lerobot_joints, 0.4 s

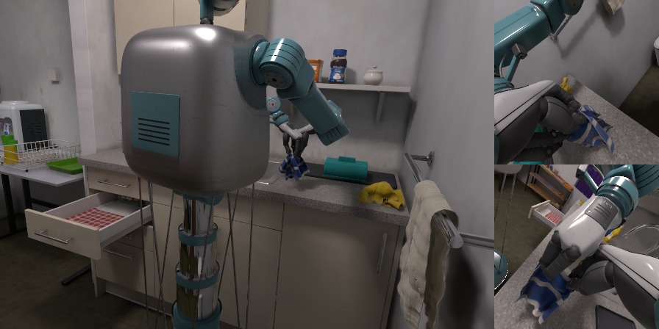R joints 53 15 -36 64 73 -87 -62, 511 -99 442, -6 3 -100, 1 100 3, 0, tips 17 40 125, 22 53 126, 4 47 124. L joints 73 7 -86 71 89 -50 -34, 459 -98 442, 6 -2 -100, 0 100 -2, 0, tips 19 -42 123, 22 -56 125, 8 -51 124. Torso joints 482. Base. Camera -666 -609 706, 81 53 -25, 55 -83 5
{"right_j1.pos": 52.5, "right_j2.pos": 15.3, "right_j3.pos": -36.0, "right_j4.pos": 63.6, "right_j5.pos": 73.4, "right_j6.pos": -87.2, "right_j7.pos": -62.1, "right_grip.pos": 0, "right_thumb_x.pos": 17.3, "right_thumb_y.pos": 40.1, "right_thumb_z.pos": 124.9, "right_index_x.pos": 22.0, "right_index_y.pos": 53.5, "right_index_z.pos": 126.5, "right_middle_x.pos": 3.8, "right_middle_y.pos": 47.3, "right_middle_z.pos": 124.4, "left_j1.pos": 72.5, "left_j2.pos": 7.2, "left_j3.pos": -86.4, "left_j4.pos": 71.4, "left_j5.pos": 88.9, "left_j6.pos": -49.7, "left_j7.pos": -33.6, "left_grip.pos": 0, "left_thumb_x.pos": 18.5, "left_thumb_y.pos": -42.5, "left_thumb_z.pos": 122.6, "left_index_x.pos": 21.9, "left_index_y.pos": -56.3, "left_index_z.pos": 125.4, "left_middle_x.pos": 7.9, "left_middle_y.pos": -51.2, "left_middle_z.pos": 123.8, "t1.pos": 482.4, "forward.pos": 0.0, "left.pos": 0.0, "turn_left.pos": 0.0}

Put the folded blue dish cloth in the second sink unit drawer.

{"right_j1.pos": 52.6, "right_j2.pos": 15.3, "right_j3.pos": -36.0, "right_j4.pos": 63.6, "right_j5.pos": 73.3, "right_j6.pos": -87.1, "right_j7.pos": -62.2, "right_grip.pos": 0, "right_thumb_x.pos": 22.9, "right_thumb_y.pos": 88.5, "right_thumb_z.pos": 92.8, "right_index_x.pos": 16.7, "right_index_y.pos": 18.4, "right_index_z.pos": 105.4, "right_middle_x.pos": 5.8, "right_middle_y.pos": 32.1, "right_middle_z.pos": 114.7, "left_j1.pos": 72.5, "left_j2.pos": 7.3, "left_j3.pos": -86.5, "left_j4.pos": 71.6, "left_j5.pos": 88.8, "left_j6.pos": -49.7, "left_j7.pos": -33.4, "left_grip.pos": 0, "left_thumb_x.pos": 22.5, "left_thumb_y.pos": -82.8, "left_thumb_z.pos": 96.2, "left_index_x.pos": 19.0, "left_index_y.pos": -24.9, "left_index_z.pos": 107.2, "left_middle_x.pos": 4.7, "left_middle_y.pos": -39.0, "left_middle_z.pos": 116.2, "t1.pos": 482.5, "forward.pos": -72.4, "left.pos": 78.0, "turn_left.pos": 1.9}
